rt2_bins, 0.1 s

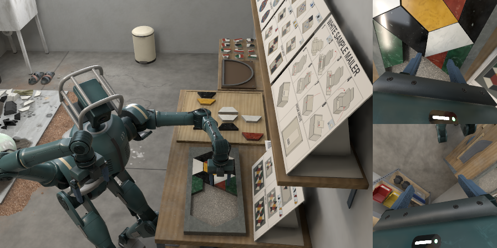R 320 -266 1161, 0 0 -100, 0 100 0, 110. L 519 241 879, 2 -1 -100, 83 56 1, 63. Base. Camera 1140 -766 2130, -49 62 -61, 79 61 -3

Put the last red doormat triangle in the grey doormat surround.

0 128 128 128 128 128 128 0 128 128 130 128 128 128 108 128 128 128
